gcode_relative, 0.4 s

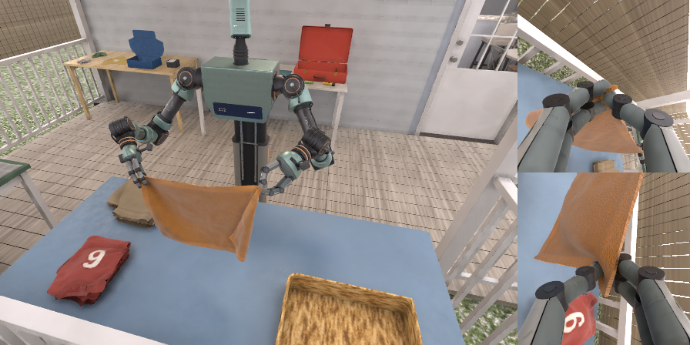R 587 -228 1130, 58 57 -58, 63 14 76, 0, tips 0 -7 145, 12 3 147, -12 2 147. L 662 237 1252, 78 -54 -31, -9 -59 80, 0, tips 0 6 144, 12 -1 146, -12 0 146. Base. Camera 1259 358 1761, -79 -18 -59, -23 97 1

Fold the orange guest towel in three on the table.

T1 G91 G1 X40.6 Y-10.5 Z31.7 A1.0 B-6.8 C-5.8 S0.0
T2 G91 G1 X11.3 Y5.5 Z-22.4 A-6.7 B6.7 C6.3 S0.1
